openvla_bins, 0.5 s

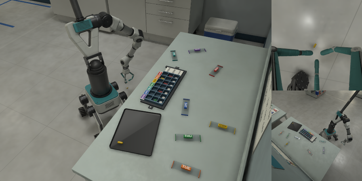R -93 -87 2553, 7 75 66, 72 42 -55, 27, tips 0 -20 168, 17 10 168, -17 10 167. Base. Camera 1744, -7 -73 -68

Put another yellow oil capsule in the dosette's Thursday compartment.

126 140 145 130 127 129 40 128 128 128 128 128 128 128 128 128 128 128 128
